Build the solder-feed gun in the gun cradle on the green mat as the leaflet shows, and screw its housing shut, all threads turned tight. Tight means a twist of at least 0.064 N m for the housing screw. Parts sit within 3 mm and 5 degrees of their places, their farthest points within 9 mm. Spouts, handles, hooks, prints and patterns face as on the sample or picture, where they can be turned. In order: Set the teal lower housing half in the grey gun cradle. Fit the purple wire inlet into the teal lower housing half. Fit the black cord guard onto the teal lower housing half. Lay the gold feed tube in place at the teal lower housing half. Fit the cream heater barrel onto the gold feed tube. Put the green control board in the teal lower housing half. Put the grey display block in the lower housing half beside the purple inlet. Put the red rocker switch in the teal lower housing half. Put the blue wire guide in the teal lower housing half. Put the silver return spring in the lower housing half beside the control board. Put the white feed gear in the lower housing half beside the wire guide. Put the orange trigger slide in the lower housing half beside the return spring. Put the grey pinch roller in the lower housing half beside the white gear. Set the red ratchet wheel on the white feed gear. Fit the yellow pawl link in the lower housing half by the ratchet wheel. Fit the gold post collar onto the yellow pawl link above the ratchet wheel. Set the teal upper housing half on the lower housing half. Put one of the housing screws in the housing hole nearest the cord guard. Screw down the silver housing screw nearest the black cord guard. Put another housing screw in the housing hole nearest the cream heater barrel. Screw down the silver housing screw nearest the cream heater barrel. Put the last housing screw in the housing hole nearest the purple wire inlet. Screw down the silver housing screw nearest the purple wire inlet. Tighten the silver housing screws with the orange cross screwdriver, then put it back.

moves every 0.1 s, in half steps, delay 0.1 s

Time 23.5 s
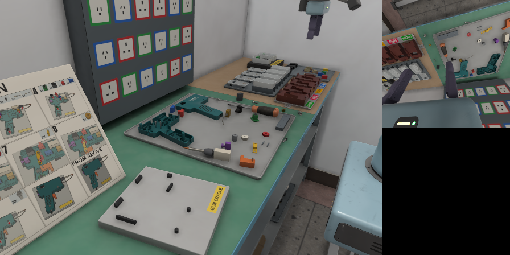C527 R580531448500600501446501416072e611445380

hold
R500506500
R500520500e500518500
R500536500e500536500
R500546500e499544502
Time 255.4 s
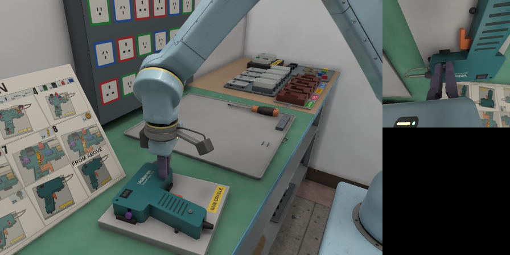C527 R482588363499600500456500410007e541480359

R495502503500616500500
R497502503500616500500e492502469
R497502503500614500500
R498502506500618500500
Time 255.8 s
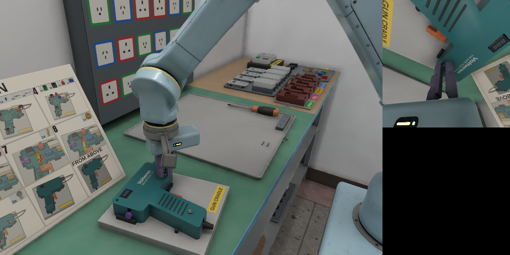C527 R481588363499600500401500486007e539481352

R499502504500616500500
R501502504500618500500
R501502504500616500500
R503502505500616500500
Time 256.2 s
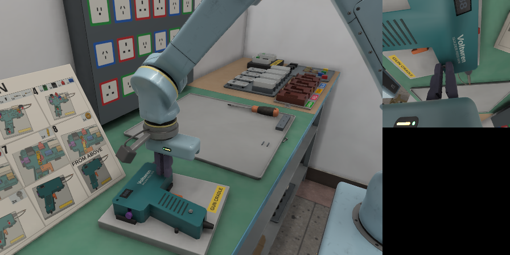C527 R481588364500600500420500560007e537482343

R503502503500616500500
R504502501500616500500
R504502501500618500500e492510461
R504502499500606500500
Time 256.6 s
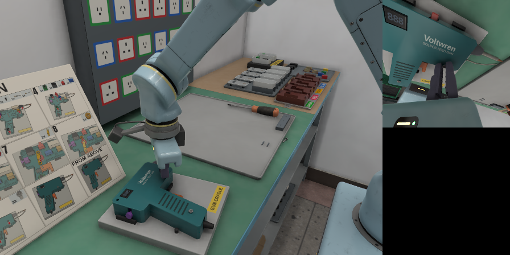C527 R482588364500600500494500600007e535484334

R502502499500578500500
R502502499500550500500
hold
R500502500502506501500
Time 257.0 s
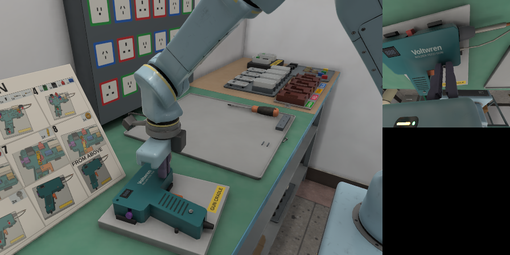C527 R482588364500600500534500594007e534485330

hold
hold
R500502500500498500510
R500502500500498500507
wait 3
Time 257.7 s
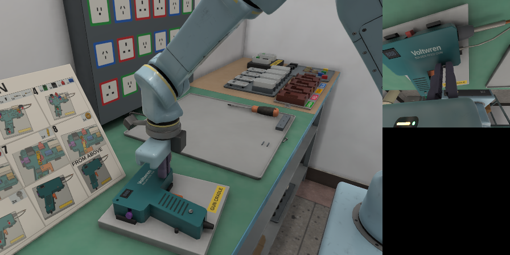C527 R482588364499600500535500594009e534485329

hold
hold
hold
R500500500500480500500
R497498503500436500500
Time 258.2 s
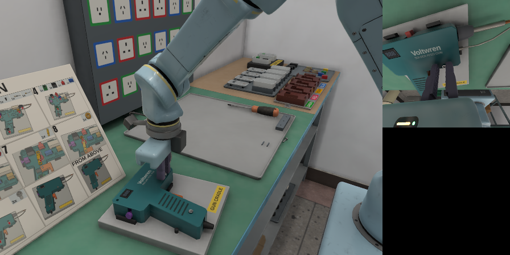C527 R482588364499600501533500594014e534485330

R497496505500400500500
R495496503500386500500
R492498498500384500500
R492500498501386498500
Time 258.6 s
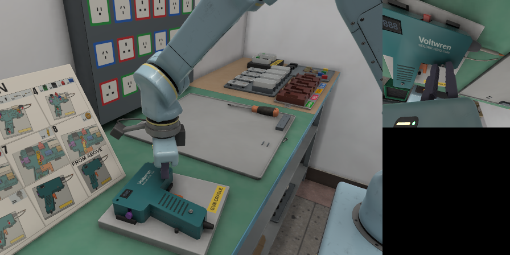C527 R481587365499600500453499588014e536482339

R495500497501384498500
R497500495500384500500
R498500493500384500500
R500500494500384500500
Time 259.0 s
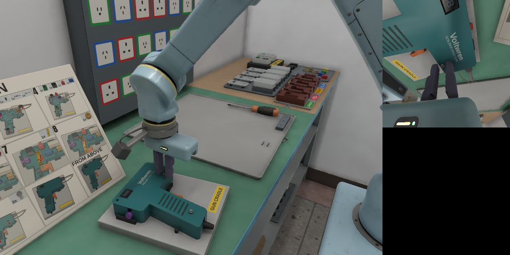C527 R480587364499600501405499532014e538481347

R500500494500384500500
R502500494501384498500
R504500493501384498500
R503500495500384500500
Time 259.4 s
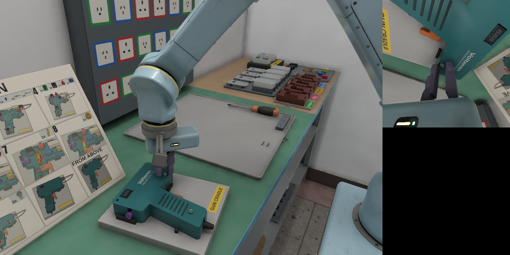C527 R481587363500600501421500439014e540481355

R505500497500386500500
R505500497500384500500
R507500498500384500500
R508500500500386500500
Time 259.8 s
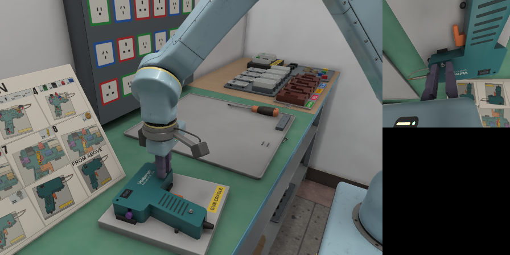C527 R482587362499600501494501400014e542481363

R508500500500384500500
R506500502500386500500
R505500503500384500500
R505502505500384500500
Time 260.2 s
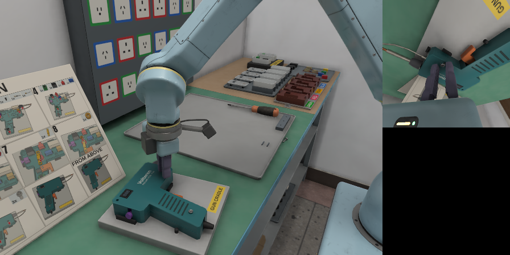C527 R483587362499600501565501424014e544482371

R502502507500388500500
R502500507500388500500
R500500506500390500500
R500500506500390500500
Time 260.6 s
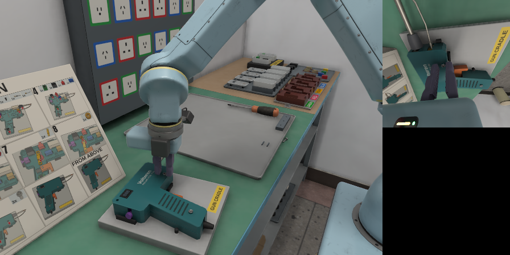C527 R484587364499600501600501497014e545484379

R498500506500390500500
R497500505500390500500
R495500505500390500500
R495502503500388500500e500528548
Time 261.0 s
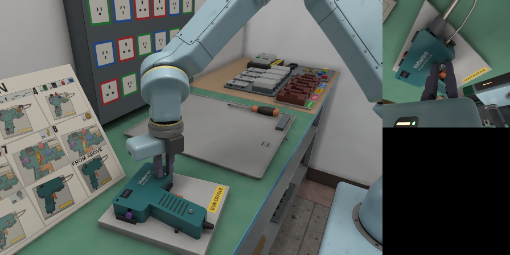C527 R483587365499600501562500578014e545487386

R496502501500394500500e500546570
R495502503500430500500e499542558
R498500501500474500500
R499500498
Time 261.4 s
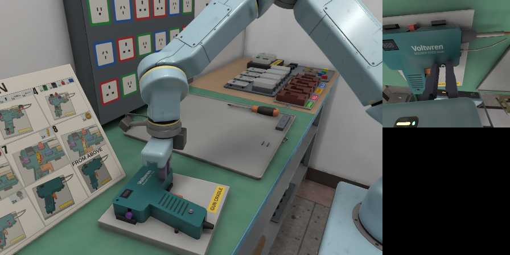C527 R482588366499600501516499599014e546494397

hold
hold
hold
R501500498
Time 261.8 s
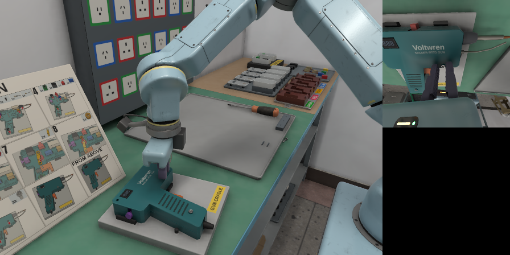C527 R482588366499600501515499599014e545494396

R501502496500500500486
hold
R501500498
hold
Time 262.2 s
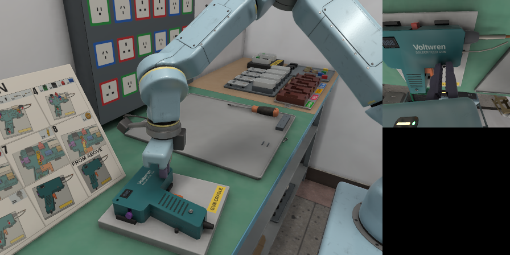C527 R482588365499600501515499599007e545494396

R500500500
hold
R500500500500504500500
R500500500500520500500
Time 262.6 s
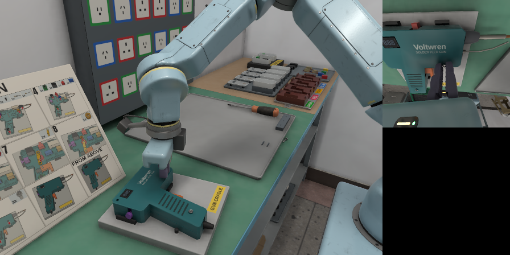C527 R482588365499600501517499599007e545494396

R501500498501540498500
R502500499501570498500e498470454
R502500499500594500500e498460437
R502500499499604502500
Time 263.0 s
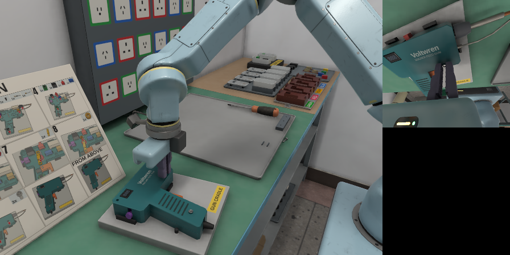C527 R483588365500600501560499580007e545489388

R502500499499610502500
R501500496500610500500
R501500496500610500500
R501500496500610500500
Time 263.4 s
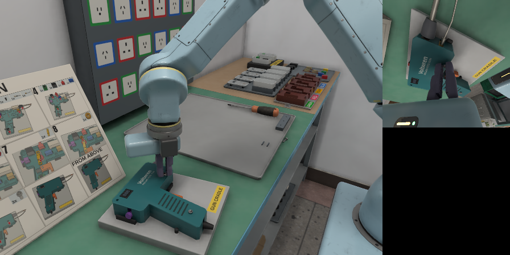C527 R483588364499600500599501511007e544485380

R499500496500612500500
R499500498500612500500
R499500498500616500500
R497500497501616498500
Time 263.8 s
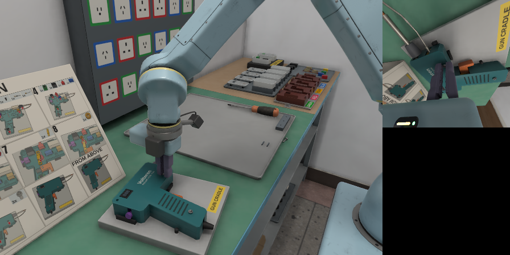C527 R483588363499600500566501425007e543482372

R497500497501618498500
R496500499502618501500
R496500499500616500500
R496500499500616500500
